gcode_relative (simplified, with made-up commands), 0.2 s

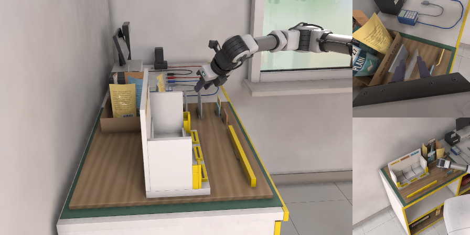R 840 5 118, 58 -39 -71, -55 -83 0, 31. Base. Camera 499 1170 527, 32 -86 -40, -94 -34 -3

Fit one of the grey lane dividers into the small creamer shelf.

G91 G1 X0.5 Y2.7 Z-0.7 A1.9 B2.4 C-12.5 S30.7
